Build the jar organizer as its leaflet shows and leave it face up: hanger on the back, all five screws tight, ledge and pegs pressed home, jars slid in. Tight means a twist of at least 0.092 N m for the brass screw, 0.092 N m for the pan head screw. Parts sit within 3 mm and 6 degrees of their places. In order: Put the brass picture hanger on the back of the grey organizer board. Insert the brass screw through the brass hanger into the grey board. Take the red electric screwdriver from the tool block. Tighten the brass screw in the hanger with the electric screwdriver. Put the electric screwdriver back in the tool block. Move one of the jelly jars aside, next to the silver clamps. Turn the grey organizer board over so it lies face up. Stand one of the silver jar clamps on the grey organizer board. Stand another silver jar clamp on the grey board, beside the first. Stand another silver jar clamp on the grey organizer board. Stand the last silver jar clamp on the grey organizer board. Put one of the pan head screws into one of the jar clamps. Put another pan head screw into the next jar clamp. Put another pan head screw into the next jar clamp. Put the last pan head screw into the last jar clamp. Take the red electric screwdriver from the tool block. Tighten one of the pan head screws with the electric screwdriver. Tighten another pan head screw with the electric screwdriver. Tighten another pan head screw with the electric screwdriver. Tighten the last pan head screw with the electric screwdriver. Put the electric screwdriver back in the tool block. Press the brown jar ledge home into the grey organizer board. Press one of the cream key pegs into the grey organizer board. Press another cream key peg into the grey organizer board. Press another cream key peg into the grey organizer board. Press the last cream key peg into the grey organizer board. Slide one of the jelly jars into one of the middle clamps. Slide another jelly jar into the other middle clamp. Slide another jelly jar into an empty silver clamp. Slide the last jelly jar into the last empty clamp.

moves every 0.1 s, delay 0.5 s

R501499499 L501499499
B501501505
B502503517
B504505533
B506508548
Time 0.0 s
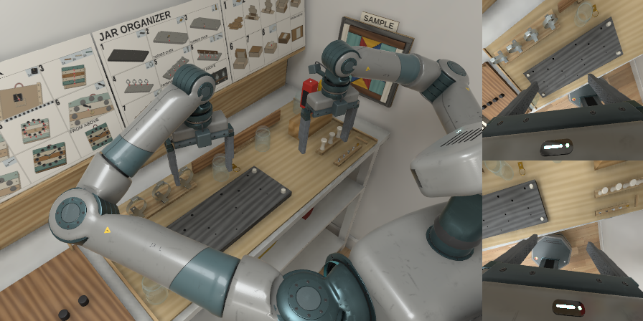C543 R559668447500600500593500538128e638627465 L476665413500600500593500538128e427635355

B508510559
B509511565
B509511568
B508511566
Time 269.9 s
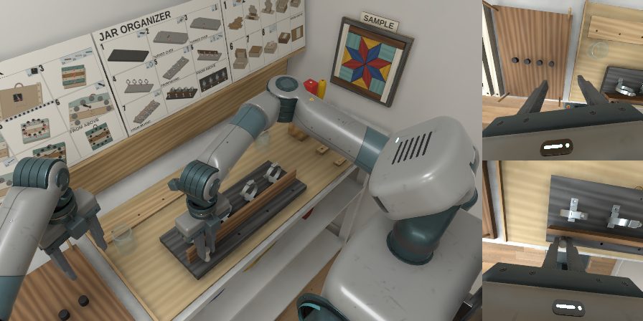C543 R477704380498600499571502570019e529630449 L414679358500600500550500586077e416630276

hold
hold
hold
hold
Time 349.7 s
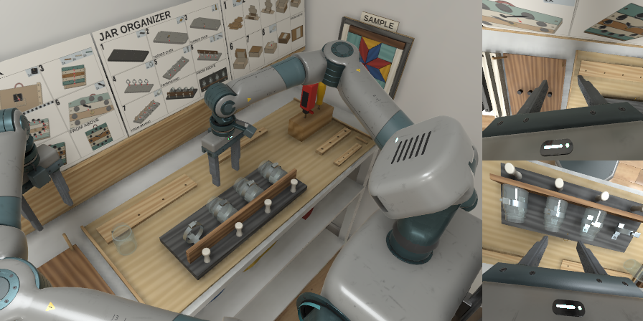C543 R486692438499600502436501423074e565616471 L386674387500600500550500586077e418625310

R447498465514496520500
R447498465514496520500e456506463
R447497465513496521500e457509461
R447496465513496521500e458512459
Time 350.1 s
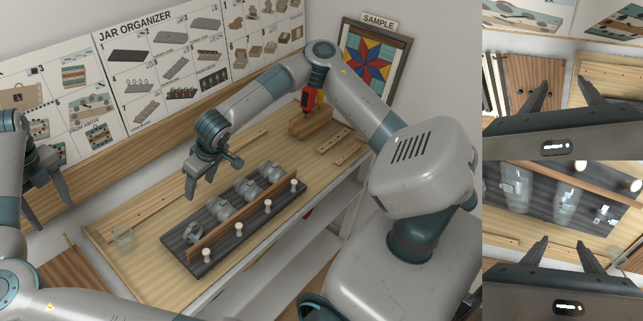C543 R467693425475595519440501420074e551612462 L386674387500600500550500586077e418625310

R449496466513496521500e460517459
R452496467513496520500e462520458 L502498500
R460496473510497517500e470519465
R471496480507498513500
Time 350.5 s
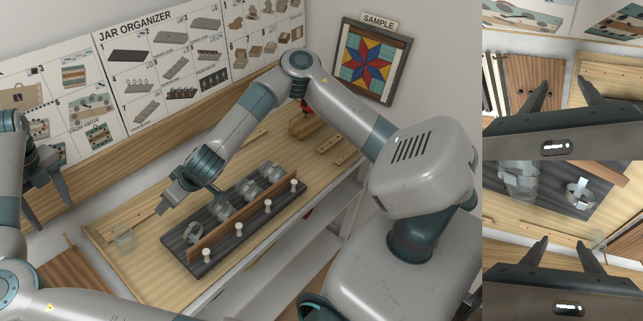C543 R447692412452581533444500417074e535612449 L386674387500600500550500586077e418625310

R485497490
hold
R500499500501500501500
R501499501
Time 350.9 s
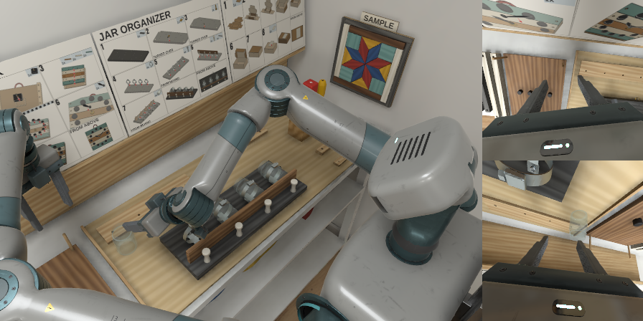C543 R428691399433561541448500415074e521617434 L386674387500600500550500586077e418625310

hold
hold
hold
L503498500
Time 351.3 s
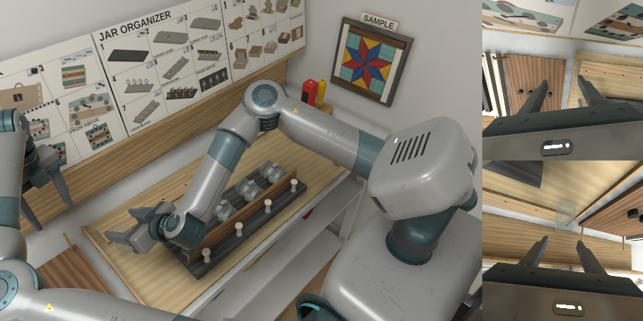C543 R420691394426551543449500414074e515620427 L386674387500600500550500586077e418625310

R502499501 L503498501
hold
hold
hold
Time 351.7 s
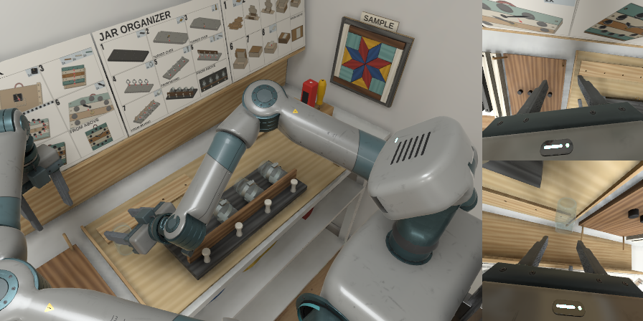C543 R420691394425550544449500414074e515620427 L386674387500600500550500586077e418625310

R499508501
R497517502
R494526504
R493529505e494524498
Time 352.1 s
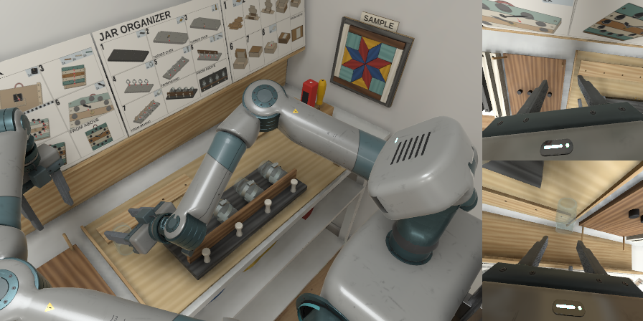C543 R420691394425550544449500414074e515620427 L386673387500600500550500586077e418625310

R494528504e495522498
R496523503e495517496
R498514501e497513498
hold
hold
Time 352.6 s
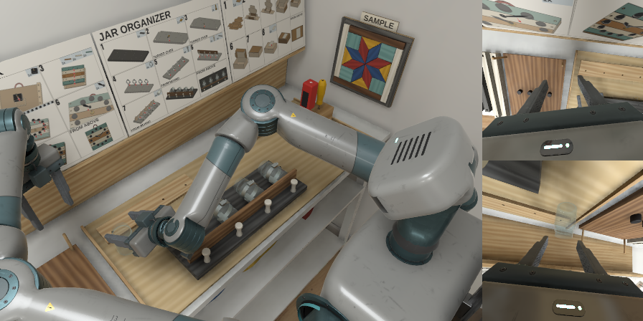C543 R419696395426550544449500414074e514625427 L386673387500600500550500586077e418625310

hold
R502499500500500500460
R502499500500500500460
R502499500500500500460
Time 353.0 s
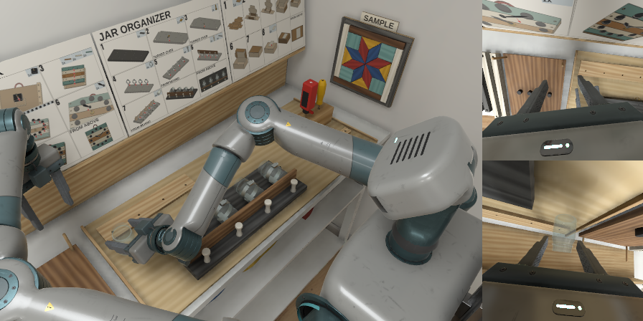C543 R416705396426550544449500414074e512631426 L386673387500600500550500586077e418625310

R501499500500500500490
R501499500500500500490
R501499500500500500490
hold
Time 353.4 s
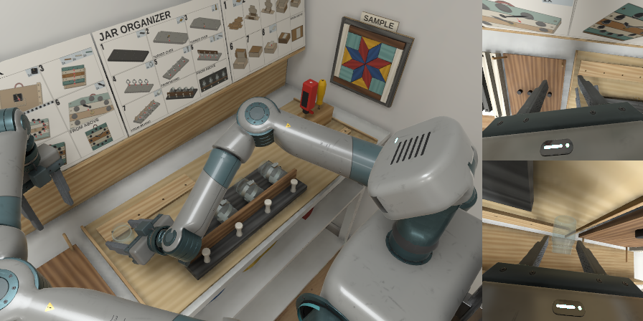C543 R416706396426550544449500414058e512631426 L386673387500600500550500586077e418625310

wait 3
R502487500
R504477501498500498500
R512473506493502489500
R520477510488504480500e515470515
R527483513483506474500e517472517
R530487512480506471500
R531490512478506470500
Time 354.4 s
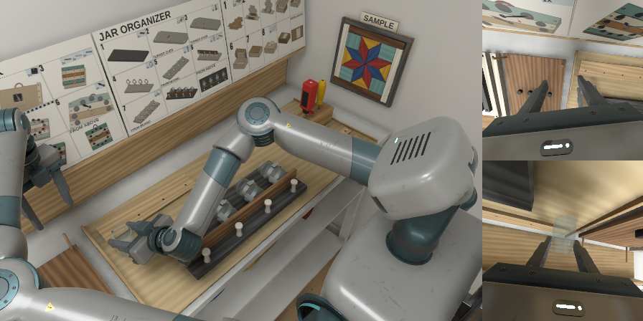C543 R416705396426550544449500414057e513631426 L386674387500600500550500586077e418625310

R532492511477506470500
R533496511477506470500
R534499510476506471500
R534502509476506471500
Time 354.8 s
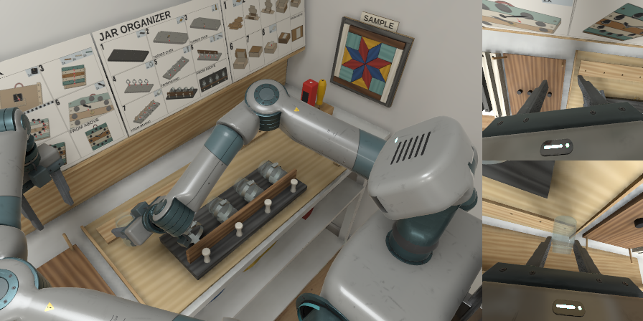C543 R422697399440569540446501416057e517621431 L386673387500600500550500586077e418625310

R533504509475506472500
R533507509475506472500
R532509508475506473500
R530513506477505475500
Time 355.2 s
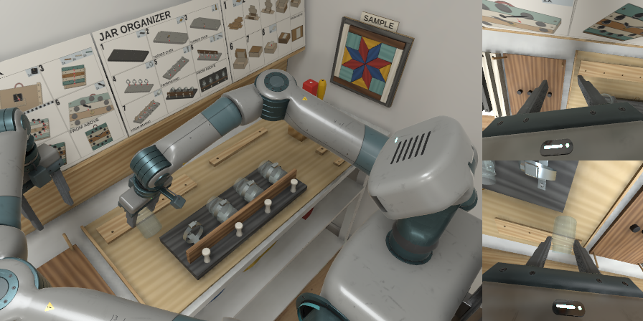C543 R433694404473594521439500420057e522619436 L386673387500600500550500586077e418625310

R526517504480504479500
R520521500488503487500
R513522497495501494500
R508515498
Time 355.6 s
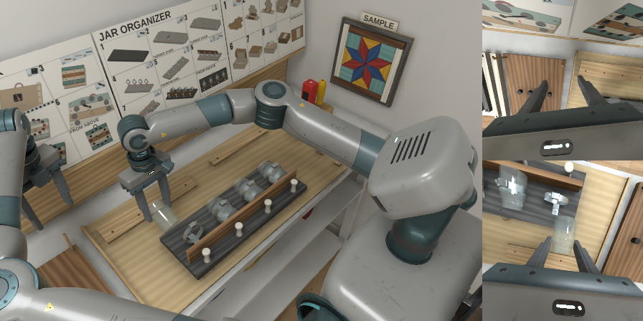C543 R444696407510599491433499425057e520628438 L386673387500600500550500586077e418625310

R504507499
hold
hold
hold
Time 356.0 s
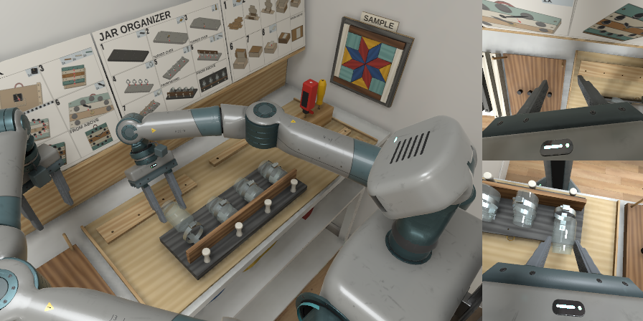C543 R453702409534587465429499429057e516641434 L386674387500600500550500586077e418625310

hold
hold
R503498499
hold
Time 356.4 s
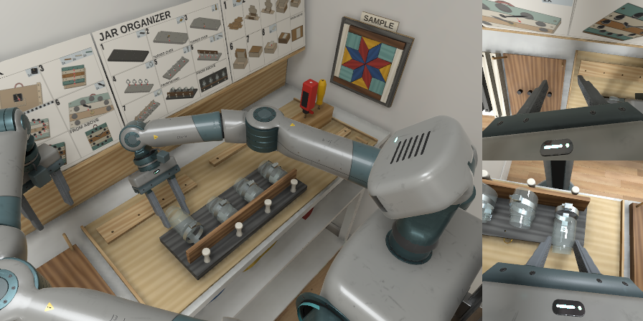C543 R455706409535587465429500429057e517643434 L386673387500600500550500586077e418625310

hold
R502499500499500500500
hold
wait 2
R503499498
